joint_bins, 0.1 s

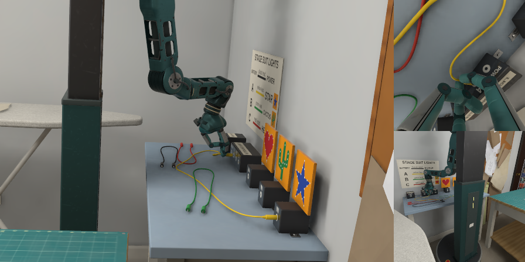R joints -34 4 86 11 -105 39, 362 180 34, 36 -2 -93, 93 -4 36, 15, tips 0 30 105, 8 5 149, -8 4 149. Torso joints 812. Base. Camera -56 -1554 491, 18 96 -21, 98 -17 7

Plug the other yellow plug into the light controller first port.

130 130 126 128 128 126 22 128 128 128 128 128 128 128 128 128 128 128 128 128
